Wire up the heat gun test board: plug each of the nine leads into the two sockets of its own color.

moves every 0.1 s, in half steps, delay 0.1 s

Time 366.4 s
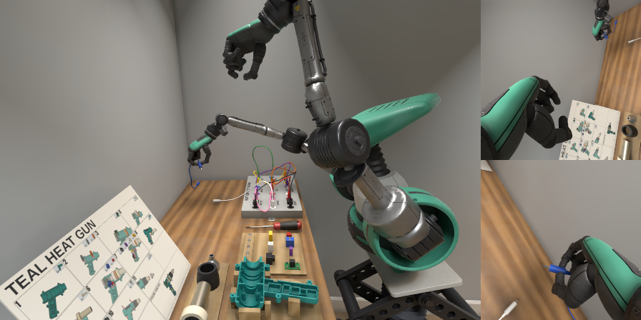C516 R451586547489598516407496463002t518534606i519556608m507545563r490543556l478542551e558566559 L496501429465592484566512425013t517473607i517434607m506456575r490460566l479461559e546535392

R549472573534490517500
R552476579534490517500
R554478582534490517500
R559480586533492518500
R560480590531492520500
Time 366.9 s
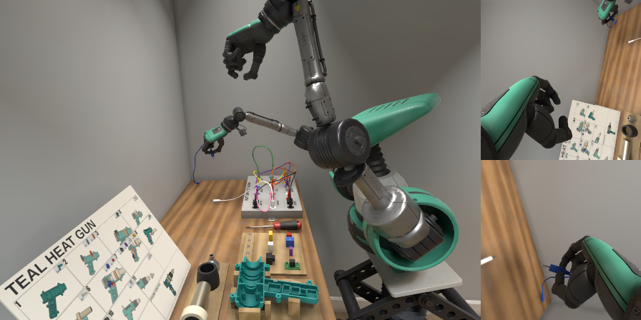C516 R463579567472586543412495453002t518534606i519556608m507545563r490543556l478542551e576570571 L496501429465592484565512425013t517473607i517434607m506456575r490460566l479461559e546535392

R563484593530492518500e580534536
R564486594526492517500t500505498i501494497
R567488591520494514500t500503499i501496498
R573492588514496508500t500502499i500497498m500499501r500499501l501500501
R580492581509498506500m500499502r500499502l501499502
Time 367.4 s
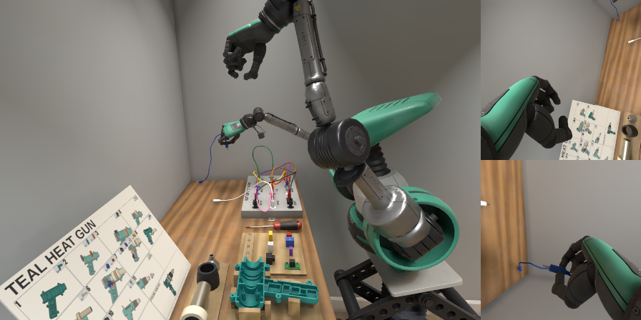C516 R477575589457570558416493447002t518534606i519556608m507545563r490543556l478542551e592578578 L496501429465592484565512425013t517473607i517434607m506456575r490460566l479461559e546535392

R588492573
R597494559i501496498m500500502
R604494546
R609500532t501503499i501495498
R612508520t501504498m500500499r500500499
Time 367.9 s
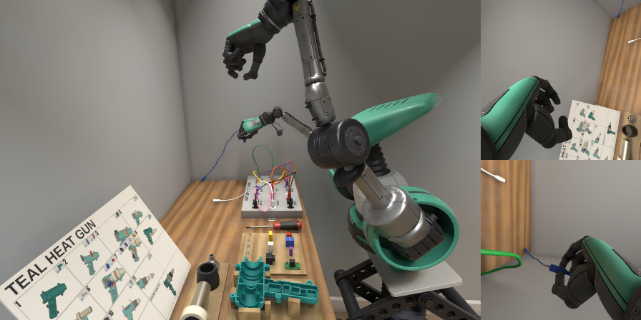C516 R500573607455566560417492445002t518534606i519557608m507545565r490542558l479541552e608589580 L496501429465592484565512425013t517473607i517434607m506456575r490460566l479461559e546535392

R610524510t501505498i501494497m500500498l500501499
R606540503t500506497r500501498e566566478
R589564498t500507497i501493496
R569582495m500500499l500500499
R545588491
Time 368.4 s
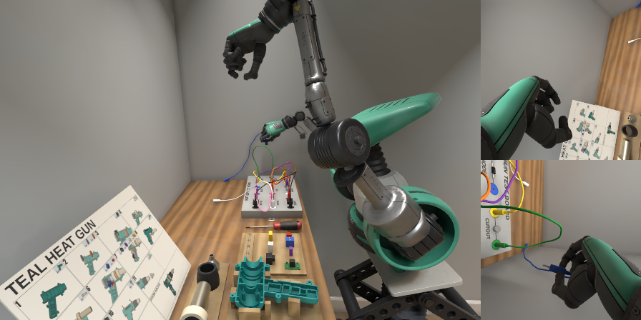C516 R529583610455566560416492446001t518534606i519556608m507545564r490543556l478542551e629608573 L496501429465592484565512425013t517473607i517434607m506456575r490460566l479461559e546535392

R525580491e544546467
R510570490t501506498i501494497e529536473
R501564490t501503499i501496498e522528477
R494558489t501502499i501497498m500500501r500499501l501500501e520520480
R491558486m500500502e517518483
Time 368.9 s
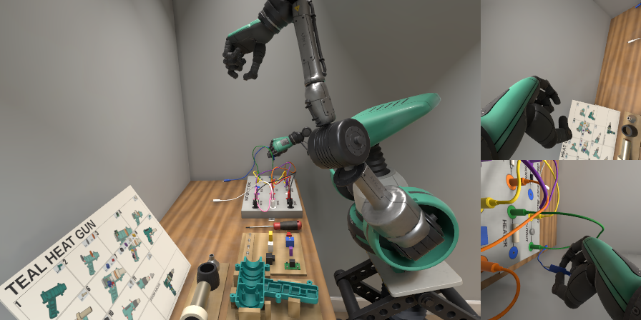C516 R533602608455566560416493446002t518534606i519556608m507545563r490543556l478542551e638617566 L496501429465592484566512425013t517473607i517434607m506456575r490460566l479461559e546535392

R486556486r500499502l501499502e514514486
R483552486m500500502e511510489
R487532490e507506493
hold
hold
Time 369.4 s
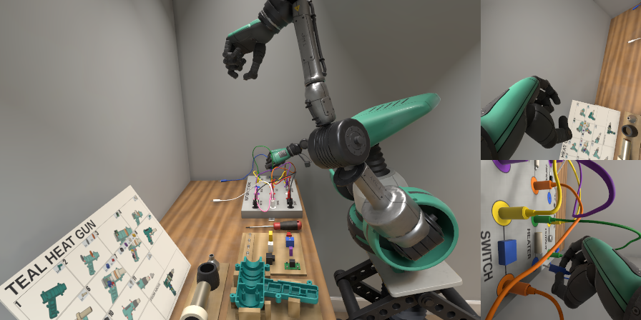C516 R530614605455566560416493446002t518534606i519557608m507545566r490542558l479541553e640619563 L496501429465592484566512425013t517473607i517434607m506456575r490460566l479461559e546535392

hold
R500500500
hold
hold
hold
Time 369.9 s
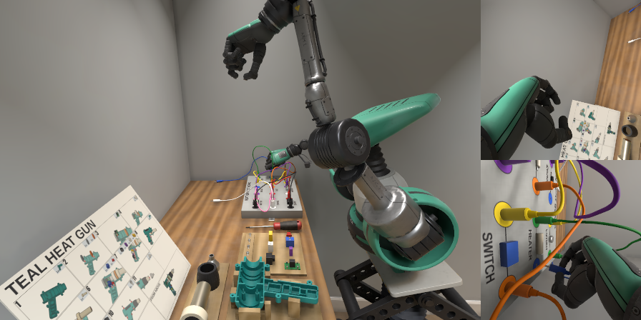C516 R530614605455567560416493446002t518534606i519557608m507545566r490542558l479541553e640619563 L496501429465592484566512425013t517473607i517434607m506456575r490460566l479461559e546535392

hold
hold
hold
hold
hold
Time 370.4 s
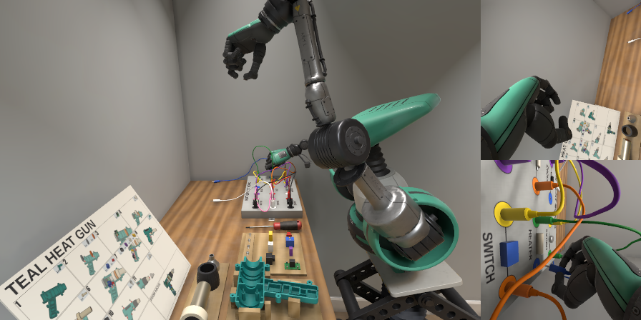C516 R530614605455567560416493446002t518534606i519557608m507545566r490542558l479541553e640619563 L496501429465592484566512425013t517473607i517434607m506456575r490460566l479461559e546535392

hold
hold
R500506503
R499514507
R500518506
R499514501
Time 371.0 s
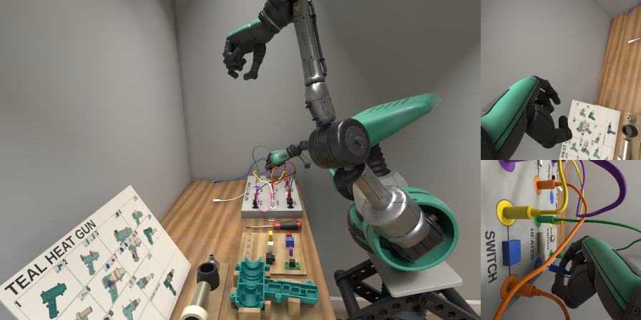C516 R530616606455567560416493446002t518534606i519557608m507545566r490542558l479541553e641620563 L496501429465592484566512425013t517473607i517434607m506456575r490460566l479461559e546535392

R500510500
R501506499
R503504494
R504502490
R506500489
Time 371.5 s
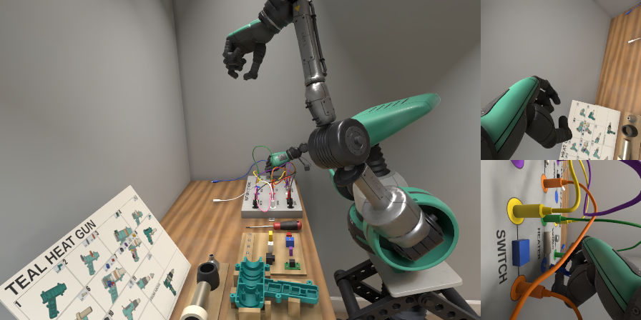C516 R530618605455567560416493446002t518534606i519557608m507545566r490542558l479541553e641620562 L496501429465592484566512425013t517473607i517434607m506456575r490460566l479461559e546535392

R506500491
R503502494
hold
Rt500503499
Rt500504498i500495498m500500499
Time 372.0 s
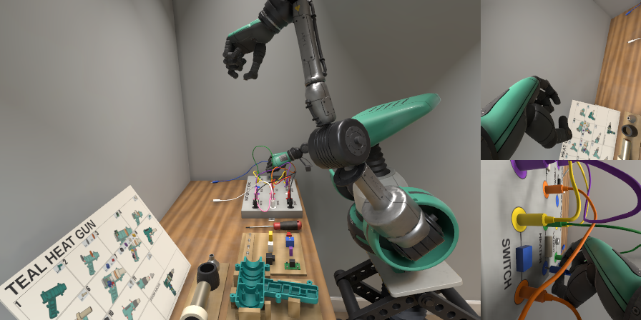C516 R531618604455566560416493446002t518534606i519557608m507545566r490542558l479541553e642620561 L496501429465592484566512425013t517473607i517434607m506456575r490460566l479461559e546535392

Rt500505498r500501499l500501499
Ri501494498m500500498r500501498
Rt501509496i502491495r500500499
Rt503518490i504483489m499500500r500499500l500500501
R500502500t504526482i506476481m500500501l500500501
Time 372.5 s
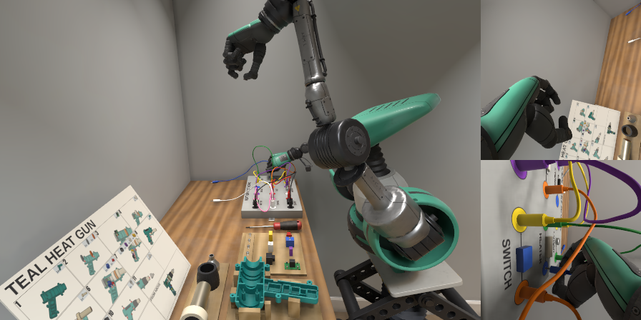C516 R531618603455567560416493446001t517534606i519556608m507545564r490543557l478542552e642620561 L496501429465592484566512425013t517473607i517434607m506456575r490460566l479461559e546535392

R500508500t504528480i506475479m500501500r499500499l500500499
R500516500m500500499
R501522501i507474479r500501499e501510493
R501526501m500500499e503510491
R501526501499500499500i507473478e503510491
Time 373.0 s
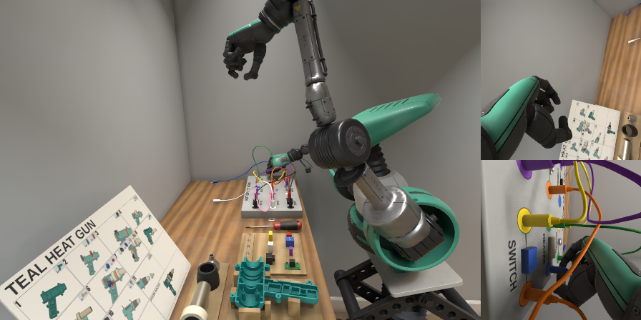C516 R531620603455566560416492446000t516536605i518557608m506545563r490543556l478541551e643622560 L496501428465592484566512425013t517473607i517434607m506456575r490460566l479461559e546535392

R503530503
hold
R500520503 L497500506500500500500
hold
hold
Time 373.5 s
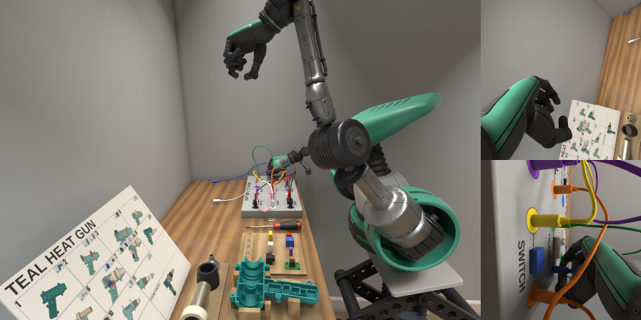C516 R531622603455566560416492446000t514537605i518558609m507545563r490543556l478541551e643622560 L496501428465592484565512425013t517473607i517434607m506456575r490460566l479461559e545535391

R501520501
R501522501 L499500504
R500522503
R499524504
hold
R500524503
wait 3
R501516501t507523485i506474480
R500510500t506512494i503486490m500499504r500498503l501498502
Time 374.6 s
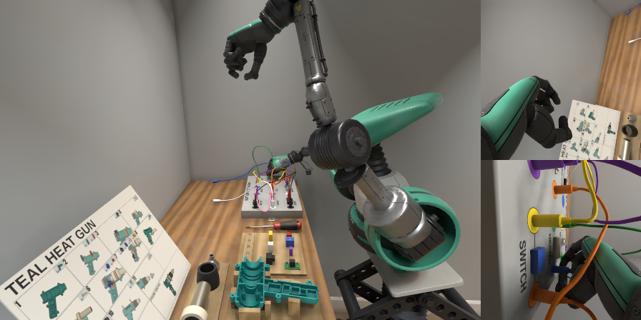C516 R531622603455566560416492446000t513537605i518558609m507545563r490543556l478541551e643622560 L496501428465592484565512425013t517473607i517434607m506456575r490460566l479461559e545535391

R500504500t504497500i500502497m500499509r500498507l501498506
R500500500t504491503i499508499m500500508r500498508l500499505
R503494497t503489504i498509500m500500503r500499507l500499503
R506484494t501492502m499500504r500499505l500500502
R507460490t501497499i500502500m500499504r500500504e494496506
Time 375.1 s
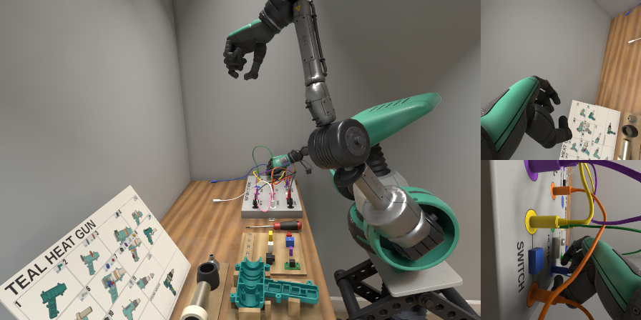C516 R532621603455567560416493446012t518528608i517566608m507544571r490540565l478539557e643622560 L496501429465592484565512425013t517473607i517434607m506456575r490460566l479461559e546535391

R508434486r500500502l500500502e489490514
R508408489t500500499m500500501r500500499e478480526
R506402491t499501500e471470533
R503432497l501500501
R501474499
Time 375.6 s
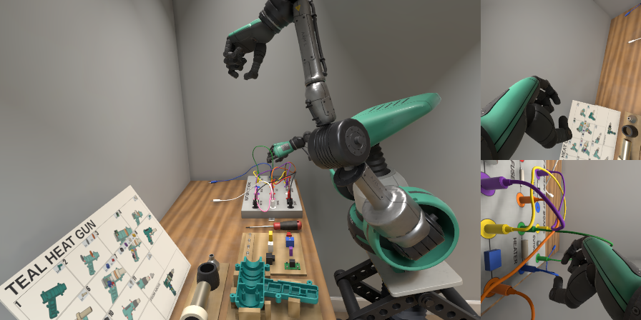C516 R533601600455567560416493446013t517527607i518567608m506543574r490540566l479539559e639617565 L496501429465592484565512425013t517473607i517434607m506456575r490460566l479461559e546535392

Rt500501500
hold
R504496499499502499500t499497500i499503500
R528472488494512494500t499491501i499508500
R552444475487522490500t498486503i498513503
R551436460482528487500t497485510i498516511e485474519
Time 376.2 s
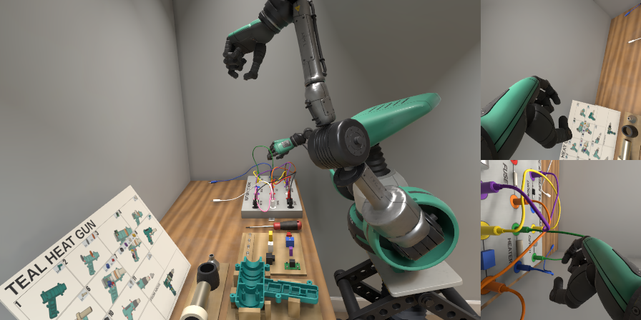C516 R536599600458569560415493448018t517524607i517570608m506543574r490540566l479539560e639616566 L496501429465592484565512425013t517473607i517434607m506456575r490460566l479461559e546535392

R531444449480530486500t499486514i499516516
R508454441479532487500t500489513i500510512
R490464436479532487500t501494507
R477470435477532489500t502498503
R465476438477532492500
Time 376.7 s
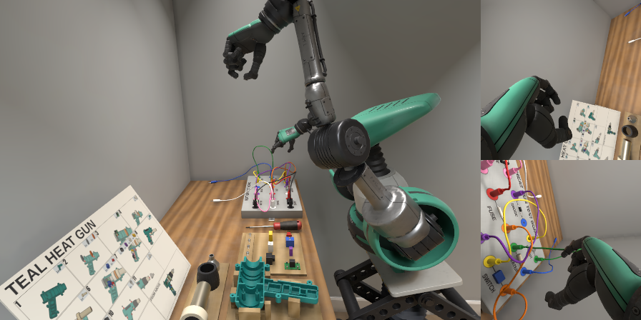C516 R542585585484583554403496476049t515503624i515591625m506543574r490540566l479539560e630603574 L496501429465592484565512425013t517473607i517434607m506456575r490460566l479461559e546535392

R460480444477532495500
R454484450477532495500t499500499
R450488459476532496500
R447490468476532499500
R447494476476532499500t499499500
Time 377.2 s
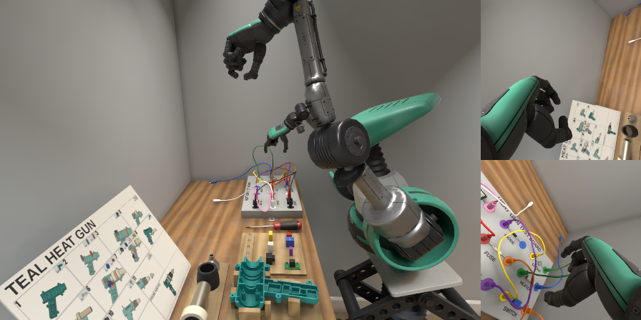C516 R532581571501593537400499505049t516503624i515591625m506543574r490540566l479539560e613590579 L496501429465592484565512425013t517473607i517434607m506456575r490460566l479461559e546535392

R446496484477532500500
R445498491477532503500
R442500496477532503500
R442502502479532504500
R442504508479532507500
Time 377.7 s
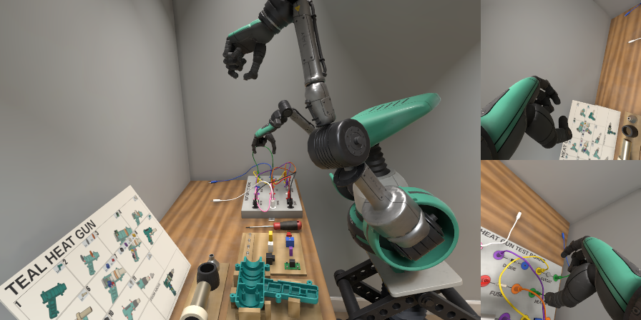C516 R518581567508598516406503533050t515502624i515591625m506543574r490540566l479539560e599583579 L496501429465592484565512425013t517473607i517434607m506456575r490460566l479461559e546535392

R444506512479532507500
R444508515477532509500e470486493
R444512517479532510500e477486495
R444512520480532511500
R445516525482532513500
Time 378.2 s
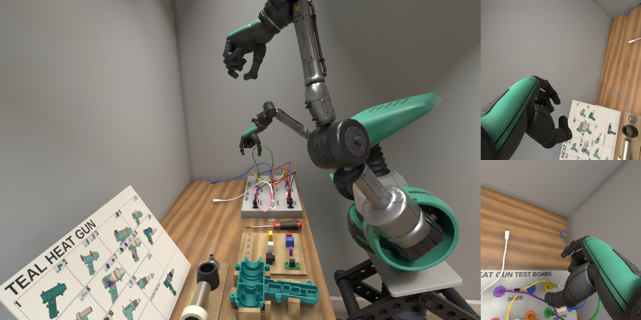C516 R503584570503600495419505558050t515502624i515591625m506543574r490540566l479539560e591580578 L496501429465592484565512425013t517473607i517434607m506456575r490460566l479461559e546535391

R446518526482532513500
R448520527483532514500
R449522532485534516500
R451524533485534516500
R452528534486532517500
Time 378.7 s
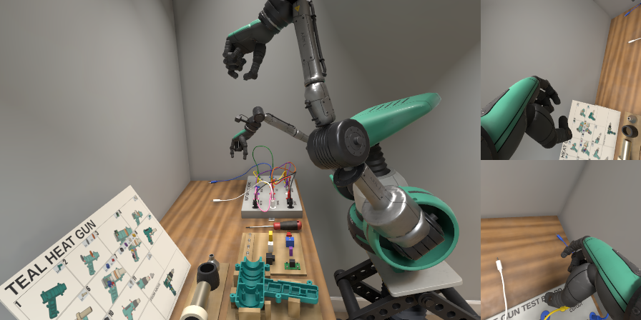C516 R490588575489598481436507576050t515502624i515591625m506543574r490540566l479539560e586580577 L496501429465592484565512425013t517473607i517434607m506456575r490460566l479461559e546535391

R452532537486532517500
R452536540487532519500
R452542546489534520500
R451550553489532520500
R447558560492526517500
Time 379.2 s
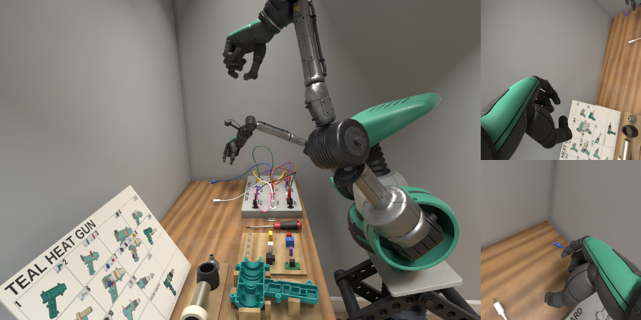C516 R476597585468592475459510590050t515502624i515591625m506543574r490540566l479539560e583582576 L496501429465592484565512425013t517473607i517434607m506456575r490460566l479461559e546535391

R444564566494518511500e467506490
R444568571497510506500
R450564568
R469544543501502501500
R489516517
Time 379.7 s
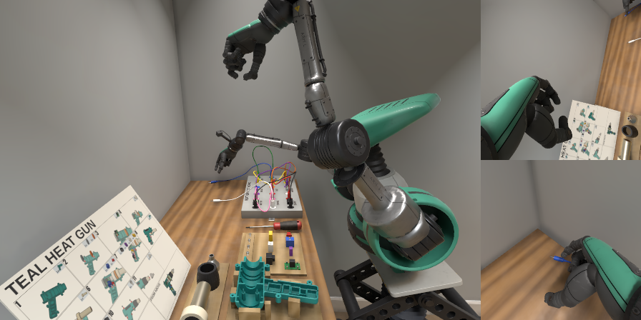C516 R461615603458587476471512595050t515502624i515591625m506543574r490540566l479539560e572585572 L496501429465592484565512425013t517473607i517434607m506456575r490460566l479461559e546535392

hold
hold
hold
hold
R497524509500496500500
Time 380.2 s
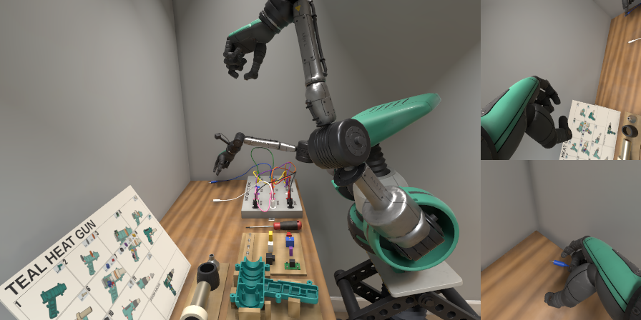C516 R460615604457587477471511595050t515502624i515591625m506543574r490540566l479539560e572585572 L496501429465592484565512425013t517473607i517434607m506456575r490460566l479461559e546535392

R497548517500494500500
R497562520500494500500
R499556516500494500500
R500544508
R501532499
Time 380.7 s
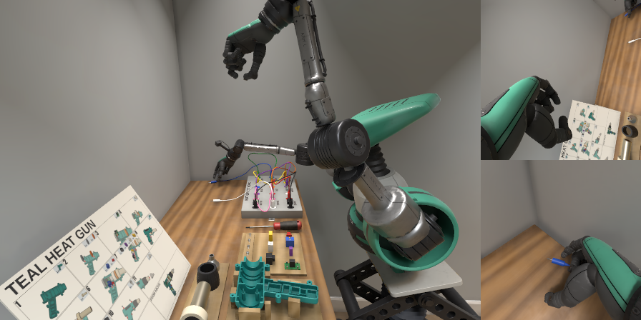C516 R460626607458587475467511594050t515502624i515591625m506543574r490540566l479539560e571589572 L496501429465592484565512425013t517473607i517434607m506456575r490460566l479461559e546535392

R504516487
R510506476
R511504469
R512504467
R512504465i499497501
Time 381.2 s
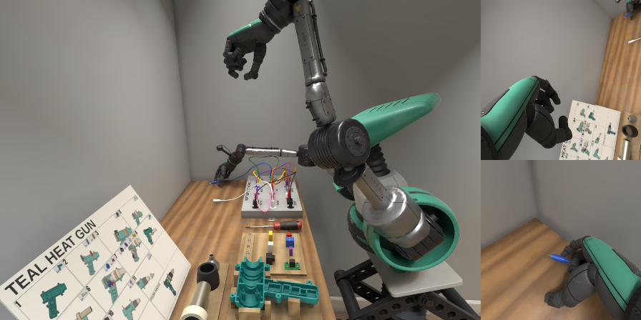C516 R461630603458587475467511594051t515502624i516593625m506543574r490540566l479539560e575590574 L496501429465592484565512425013t517473607i517434607m506456575r490460566l479461559e546535392

R512504467
R508504477i498495501
R503504489499500499500
R500504497i498494500
hold
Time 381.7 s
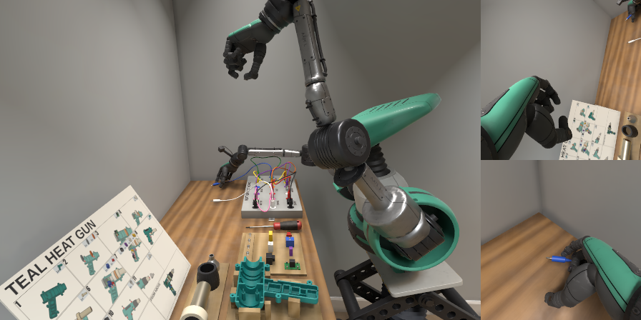C516 R463630598457587476467510594051t515502624i515593626m506543574r490540566l479539560e578590575 L496501429465592484565512425013t517473607i517434607m506456575r490460566l479461559e546535392

Rt500501500i499496500
R500496497t500506494i500494492e499490499
R500488497t501512486i501489484
R500476497t501511484i502489484
R501474499t501509488i502491490
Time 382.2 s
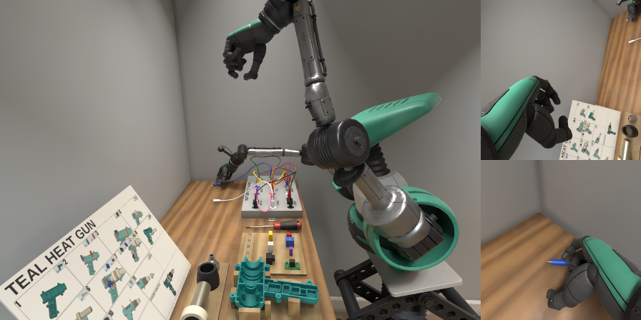C516 R463629598458587475467511594034t516513615i516580613m506543574r490540566l479539560e578589575 L496501429465592484565512425013t517473607i517434607m506456575r490460566l479461559e546535391

R500480500t501511495i501490497
R500490500i500494499
R500496500i500495500
R499496501503500500500t500501500i500499500
R499496501504500501500t500502498i501493497m500500499r500501498l500500499
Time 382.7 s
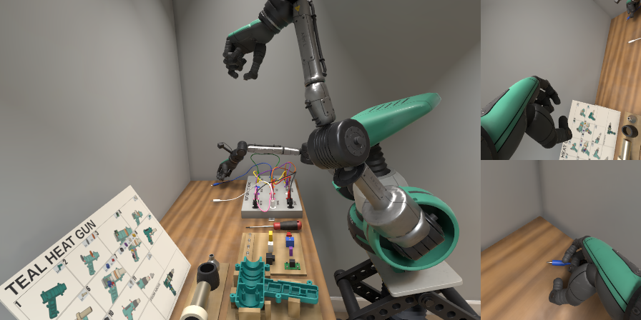C516 R463625598458587475467511594016t517525607i517569608m506543574r490540566l479539560e577588575 L496501429465592484565512425013t517473607i517434607m506456575r490460566l479461559e546535391

R497496503504500501500t499498500i500498500m500501500r500501500l499500500
R497496503506500503500t500503500i500498501m500500501l500500501
R496496501507500501500t501509498i501492498m500500499r500500499l500500499
R496498501509500503500t500501500i500499500m500500501r500499500l501500500
R493496501507500504500t500503499i500497499m500500499
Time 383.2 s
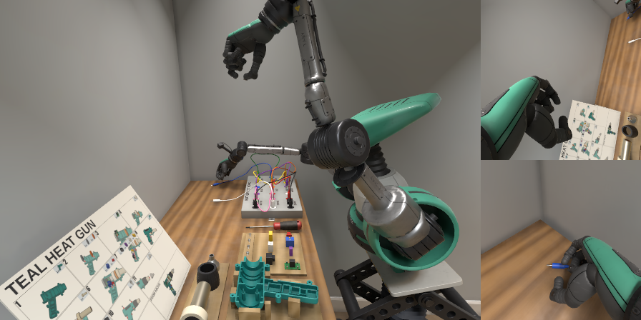C516 R462624598457588479467506594010t517528606i518564607m506543574r490541566l479539560e577588575 L496501429465592484565512425013t517473607i517434607m506456575r490460566l479461559e546535391

R494496503506500503500t500497501i499504502m500500501l500500501
R494496503507500501500
hold
hold
hold
